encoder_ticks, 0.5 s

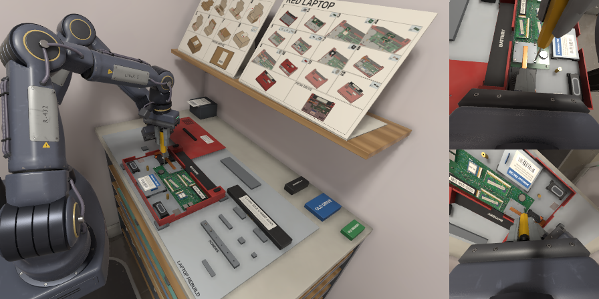R joints -75 59 -61 86 33 70 154, 423 70 141, 1 0 -100, -63 78 0, 16. L joints 11 37 2 106 34 47 -125, 449 113 49, 0 -71 -70, -100 -1 0, 0. Torso joints 457. Base. Camera 134 -632 620, 53 64 -55, 81 -58 10
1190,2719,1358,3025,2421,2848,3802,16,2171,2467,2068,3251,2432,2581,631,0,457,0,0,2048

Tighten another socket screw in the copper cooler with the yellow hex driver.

1270,2635,1527,3015,2260,2809,3171,0,2171,2471,2067,3252,2432,2576,630,0,457,0,0,2048
